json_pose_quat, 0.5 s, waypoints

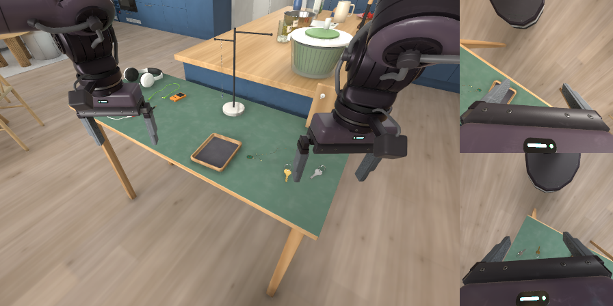R 400 -191 238, 0 0 -100, 0 100 0, 110. L 512 220 235, 0 0 -100, 0 100 0, 110. Base. Camera 138 -1 543, 73 -1 -69, -2 -100 0
{"right": {"position": [0.400, -0.191, 0.238], "rotation": [0.001, 0.000, -1.000, 0.000], "gripper": 0.110}, "left": {"position": [0.512, 0.220, 0.235], "rotation": [0.000, 0.000, -1.000, 0.000], "gripper": 0.110}, "base": [0.000, 0.000, 0.000]}

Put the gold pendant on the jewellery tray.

{"right": {"position": [0.402, -0.190, 0.237]}, "left": {"position": [0.514, 0.221, 0.234]}, "base": [0.055, -0.003, -0.140]}
